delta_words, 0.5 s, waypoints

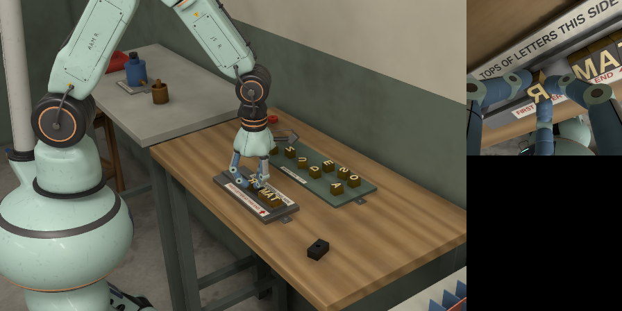R -3 714 1170, -5 100 3, -49 0 -87, 18, tips 0 -22 146, 8 4 145, -17 10 146. Base. Camera 756, -4 48 88, 100 8 0

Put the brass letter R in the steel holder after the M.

R down 4 close 15t500504499i497499499m505495498 B500500500
